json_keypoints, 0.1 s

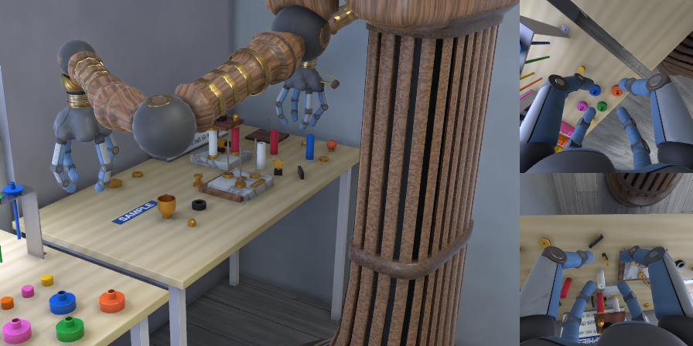R 470 -311 204, 4 11 -99, 61 78 11, 72, tips 0 -46 179, 46 0 179, 0 46 179, -46 0 179. L 445 560 269, 0 0 -100, 0 -100 0, 69, tips 0 45 179, 44 0 179, 0 -44 179, -44 0 179. Base. Camera -777 1442 874, 58 -72 -37, -77 -63 2
{"right": {"points": [465.3, -324.4, 322.8, 442.1, -347.5, 198.4, 498.5, -275.1, 208.8], "thumb": [0.0, -45.7, 179.4], "index": [45.8, 0.0, 179.1], "middle": [0.1, 46.2, 178.8], "ring": [-46.0, 0.2, 178.9]}, "left": {"points": [444.5, 559.4, 388.8, 444.5, 515.1, 268.7, 444.9, 604.3, 268.9], "thumb": [0.0, 44.6, 178.7], "index": [44.2, 0.0, 178.9], "middle": [0.0, -44.2, 178.9], "ring": [-44.2, 0.0, 178.9]}, "base": [0.0, 0.0, 0.000]}

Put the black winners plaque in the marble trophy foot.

{"right": {"points": [454.4, -342.6, 295.7, 436.5, -360.8, 169.6, 498.4, -293.8, 185.2], "thumb": [0.0, -45.8, 179.4], "index": [45.9, 0.0, 179.0], "middle": [0.2, 46.6, 179.3], "ring": [-45.4, -0.2, 178.8]}, "left": {"points": [445.0, 559.3, 388.5, 444.9, 515.0, 268.3, 445.3, 604.6, 268.7], "thumb": [0.0, 45.1, 179.1], "index": [45.2, 0.0, 179.2], "middle": [0.0, -45.3, 179.2], "ring": [-44.3, 0.0, 179.2]}}
